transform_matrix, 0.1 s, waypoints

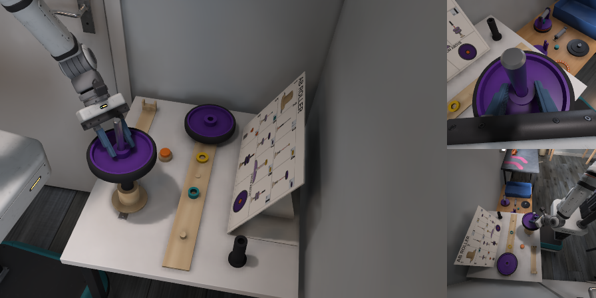R 363 221 215, 58 -38 -72, -56 -83 0, 41. Camera 729 -376 952, -13 67 -73, 96 26 7
matrix: 0.596 -0.556 0.579 0.363 -0.403 -0.831 -0.384 0.221 0.694 -0.004 -0.720 0.215; gripper: 0.041

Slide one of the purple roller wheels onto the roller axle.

matrix: 0.597 -0.556 0.578 0.362 -0.403 -0.831 -0.382 0.221 0.693 -0.005 -0.721 0.183; gripper: 0.031
